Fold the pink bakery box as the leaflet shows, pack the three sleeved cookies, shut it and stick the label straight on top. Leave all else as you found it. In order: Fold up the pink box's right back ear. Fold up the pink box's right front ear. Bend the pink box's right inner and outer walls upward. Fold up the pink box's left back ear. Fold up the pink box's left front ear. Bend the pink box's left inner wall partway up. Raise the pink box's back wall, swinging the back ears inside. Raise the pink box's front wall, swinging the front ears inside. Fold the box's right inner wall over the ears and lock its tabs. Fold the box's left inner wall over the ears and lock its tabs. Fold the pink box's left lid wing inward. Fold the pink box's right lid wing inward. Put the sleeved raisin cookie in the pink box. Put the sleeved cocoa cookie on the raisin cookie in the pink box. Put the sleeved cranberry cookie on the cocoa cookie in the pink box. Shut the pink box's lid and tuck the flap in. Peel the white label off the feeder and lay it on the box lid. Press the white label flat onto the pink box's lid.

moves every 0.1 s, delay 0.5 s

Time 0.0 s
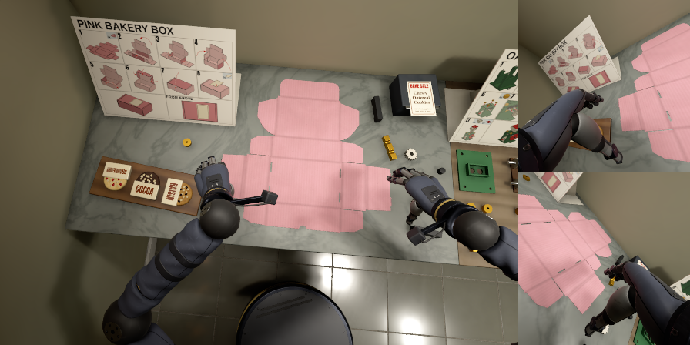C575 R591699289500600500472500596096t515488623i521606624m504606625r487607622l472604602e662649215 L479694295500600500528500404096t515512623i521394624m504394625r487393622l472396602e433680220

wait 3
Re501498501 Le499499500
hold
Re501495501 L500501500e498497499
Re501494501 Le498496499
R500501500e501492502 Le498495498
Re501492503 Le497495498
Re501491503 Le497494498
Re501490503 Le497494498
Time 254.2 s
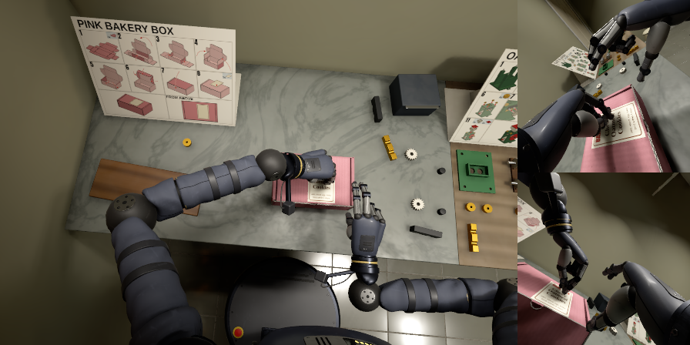C575 R563701287504558581502419558096t515491624i524603625m506603625r490540566l478539559e640677230 L544713305525597505405526484000t516445620i529447625m505455620r490458560l479460555e437659271

R535494515493493499500 L497499469
R535494514494493500500 L498508476
R533494513494493500500 L499512491
R521497509 L500509499
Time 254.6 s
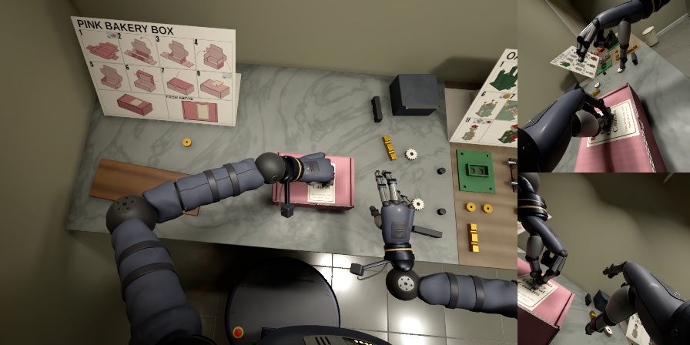C575 R578698294496565576496424565096t515490623i524604625m507604625r490540566l478539559e656660226 L544715304525597505405526484000t516445620i529447625m505455620r490458560l479460555e437660270

R508499504 L500502501
L498492501
R499500500500500500500 L495481501t495510503m499494503
L485471502500499500500t494523506i501490503m500482506r500501501l500500501
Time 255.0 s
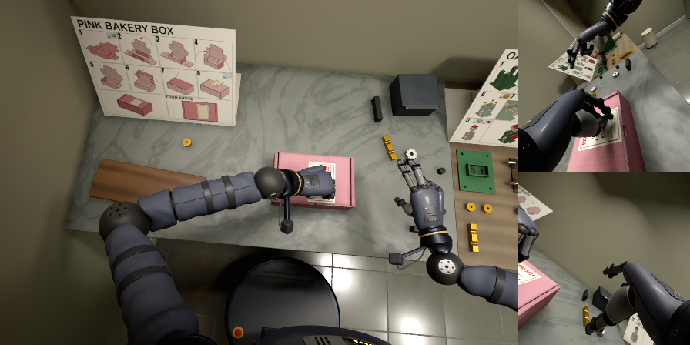C575 R593696300489572569489430571096t515490623i524604625m507604625r490540566l478539559e666643216 L543714295525597505405526484000t516445620i528446624m505455620r490458560l479460555e433661267

L475468504500498499500t494548507i503469504m498459507r500502503l501501503
L465474508500495499500t493561502i500455501m499444503r500502504l501502503
L458482511500492498500t500545497i499465498m501461499l501501503
L455487512501491498500i498479497m502478497r500500502l500500502e466478476
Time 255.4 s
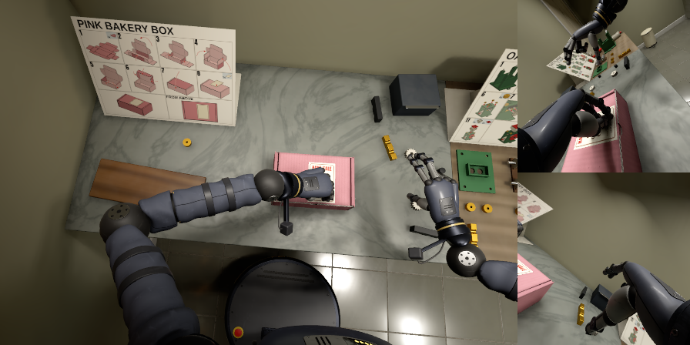C575 R599695302487574566486433573096t515490623i524604625m506604625r490540566l478539559e668639213 L543715295525597505405526484000t516445620i528446624m505455620r490458560l479460555e433661267

L454488512501491498500t503508498i496492498
L455488513500490498500m501497499r500499501
L455488513500490498500t502500500i497499500m501500500r500499501
L455488513501491498500
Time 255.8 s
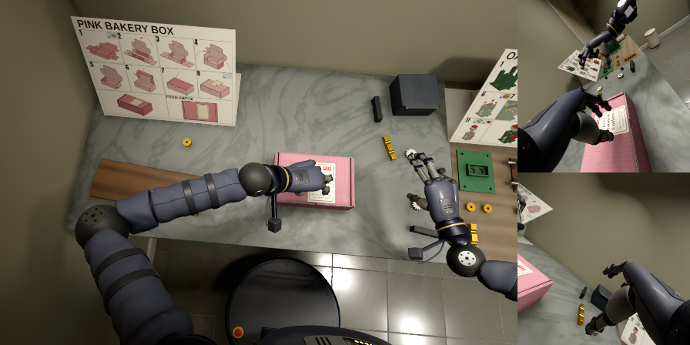C575 R599695302487574566486433573096t515490623i524604625m506604625r490540566l478539559e668639213 L533703297526596506406527480057t510489627i531416628m503416628r490460563l479461557e424654264

L455488513501491498500
L455488513501490498500
L458489512500491498500t501500500i499500500
L474493508500495499500
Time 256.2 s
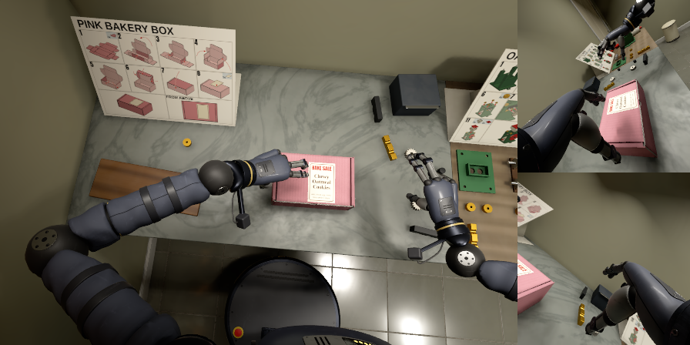C575 R598695302487574566486433573096t515490623i524604625m506604625r490540566l478539559e668639213 L514697302528595511410530467096t512512623i526396625m505394625r490460565l479461559e410645252

L491498503
hold
hold
Lt500499500
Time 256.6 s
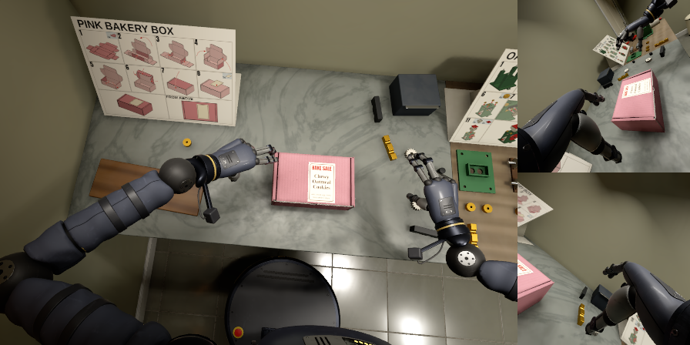C575 R598695302487574566486433573096t515490623i524604625m506604625r490540566l478539559e668639213 L494692308529594516417533455096t514511623i525395625m506395625r490459566l479461559e401636240

hold
R499500499 L500500499
R499500499 L501500499
hold
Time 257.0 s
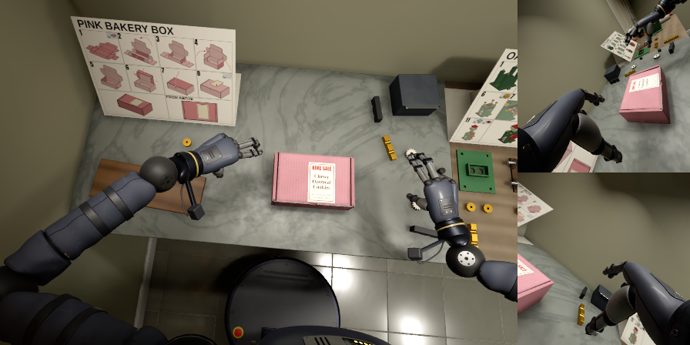C575 R599695302487574566486433573096t515490623i524604625m506604625r490540566l478539559e668639213 L488690310529594517419534451096t515511623i524395625m506395625r490459566l479461559e400634236

hold
hold
hold
hold
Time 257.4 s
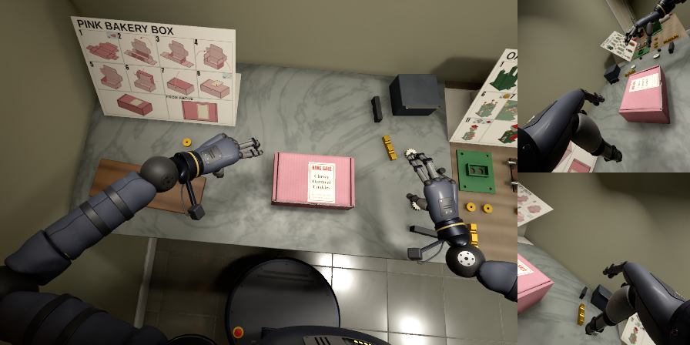C575 R598695302487574566486433573096t515490623i524604625m506604625r490540566l478539559e668639213 L488690310529594517419534452096t515510623i524395625m506395625r490459566l479461559e400634236

hold
hold
hold
hold
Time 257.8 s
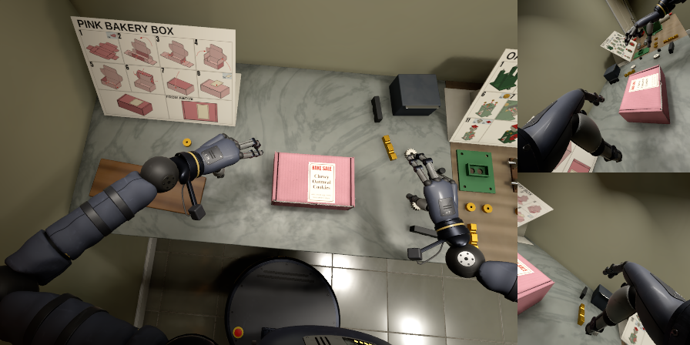C575 R598695302487574566486433573096t515490623i524604625m506604625r490540566l478539559e668639213 L488690310529594517419534452096t515510623i524395625m506395625r490459566l479461559e400634236

hold
hold
hold
hold
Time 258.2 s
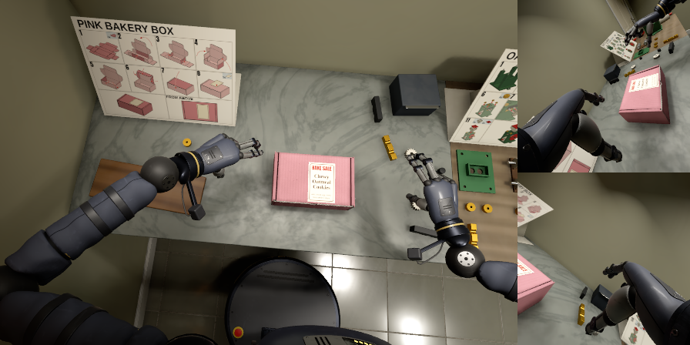C575 R598695302487574566486433573096t515490623i524604625m506604625r490540566l478539559e668639213 L488690310529594517419534452096t515510623i524395625m506395625r490459566l479461559e400634236

done
